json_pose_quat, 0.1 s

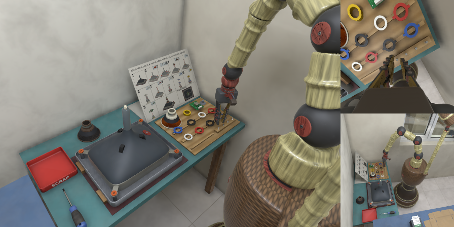R 404 -281 73, 0 1 -100, -65 -76 -1, 20. Base. Camera 81 609 834, 45 -63 -63, -79 -61 5
{"arm": {"position": [0.404, -0.281, 0.073], "rotation": [0.004, -0.939, 0.345, 0.000], "gripper": 0.020}, "base": [0.000, 0.000, 0.000]}

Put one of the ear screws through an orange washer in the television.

{"arm": {"position": [0.404, -0.281, 0.067], "rotation": [0.001, -0.939, 0.344, -0.001]}}
